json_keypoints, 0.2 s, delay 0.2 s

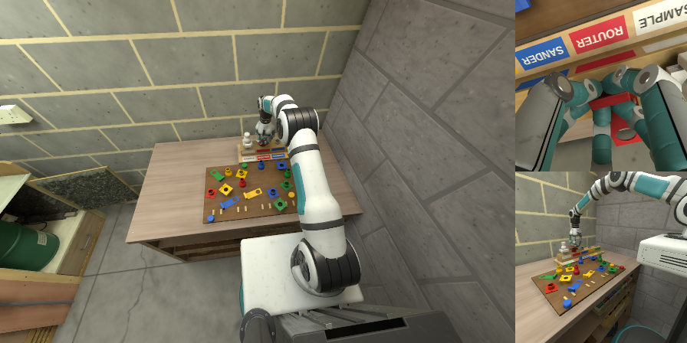R 756 47 142, 0 0 -100, 95 33 0, 12, tips 0 -12 146, 16 -7 144, 9 15 145, -6 10 146, -16 -5 145. Base. Head -7 54. Camera 16 179 876, 58 -7 -81, -12 -99 0
{"arm": {"points": [755.3, 46.8, 262.3, 740.6, 41.4, 142.3, 770.5, 51.7, 142.3], "thumb": [0.0, -11.6, 145.6], "index": [16.1, -7.1, 144.4], "middle": [9.3, 15.3, 145.0], "ring": [-6.3, 10.1, 146.0], "little": [-16.1, -5.4, 145.0]}, "base": [0.0, 0.0, 0.000], "head": [-0.120, 0.948]}

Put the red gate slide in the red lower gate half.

{"arm": {"points": [752.7, 43.1, 253.0, 745.6, 40.2, 132.8, 765.1, 46.6, 133.3], "thumb": [-2.0, -2.6, 140.1], "index": [13.9, 1.8, 141.6], "middle": [11.6, 7.8, 142.4], "ring": [-4.3, -5.0, 138.0], "little": [-7.2, -3.2, 140.0]}, "base": [0.1, 0.0, 0.000]}
